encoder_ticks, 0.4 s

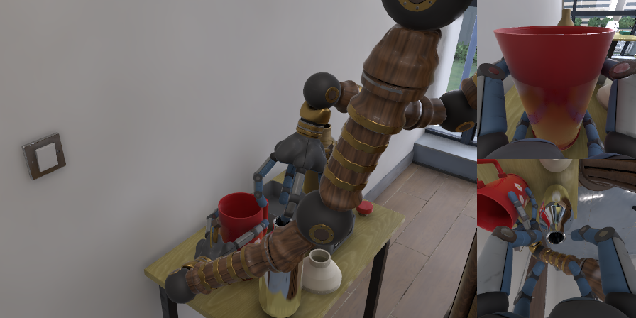R joints 4 30 -78 107 38 -91 -62, 351 278 332, -8 35 -93, -84 49 25, 84, tips 0 -52 179, 52 0 179, 0 52 179, -52 0 179. L joints 31 9 17 47 70 -96 8, 535 300 111, 51 -84 -18, -54 -48 69, 165, tips 0 93 180, 90 -5 180, 6 -91 180, -88 6 180. Torso joints 610. Base. Camera -392 788 981, 77 -40 -50, -47 -88 -1
2094,2388,1156,3269,2476,1016,1344,84,0,-52,179,52,0,179,0,52,179,-52,0,179,2401,2151,2245,2581,2840,954,2138,165,0,93,180,90,-5,180,6,-91,180,-88,6,180,610,0,0,2048

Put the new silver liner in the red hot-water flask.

2102,2377,1145,3249,2465,1037,1329,84,0,-52,179,52,0,179,0,52,179,-52,-1,179,2405,2157,2247,2568,2839,951,2132,150,4,60,181,38,27,172,-27,-39,172,-39,-27,172,610,0,0,2048
